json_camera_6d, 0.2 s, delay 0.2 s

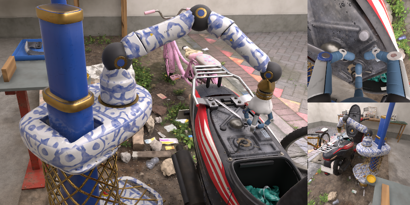R 403 102 1230, -7 84 54, 53 49 -69, 26, tips 0 -19 132, 19 11 133, -19 11 132. Base. Camera 705, 3 -87 -49
{"arm": {"position": [0.403, 0.102, 1.230], "rotation": [0.845, -0.234, 0.482, 0.530, 0.487, -0.694], "gripper": 0.026, "thumb": [0.000, -0.019, 0.132], "index": [0.019, 0.011, 0.133], "middle": [-0.019, 0.011, 0.132]}, "base": [0.000, 0.000, 0.000]}

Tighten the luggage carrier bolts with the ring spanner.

{"arm": {"position": [0.405, 0.084, 1.221], "rotation": [0.840, -0.234, 0.489, 0.536, 0.487, -0.689], "gripper": 0.029, "thumb": [0.000, -0.023, 0.132], "index": [0.020, 0.011, 0.133], "middle": [-0.020, 0.011, 0.133]}, "base": [0.000, 0.000, 0.000]}
